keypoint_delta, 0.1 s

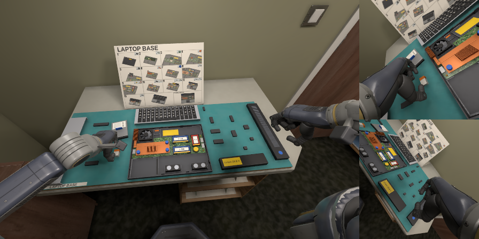R 314 389 270, 0 100 0, -50 0 86, 13, tips 17 27 106, 17 66 108, 6 43 74, -10 40 66, -22 39 60. L -254 534 300, 0 100 0, 9 0 -100, 20, tips 17 -22 107, 17 -71 108, 7 -44 74, -10 -40 66, -21 -39 59. Base. Camera 1429, 0 76 65, 100 0 0

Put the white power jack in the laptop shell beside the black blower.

R500500500502499496497499504t500500500i500500500m500500500r500500500l500500500 L500500500t500500500m500500500r500500500l500500500 B500500500
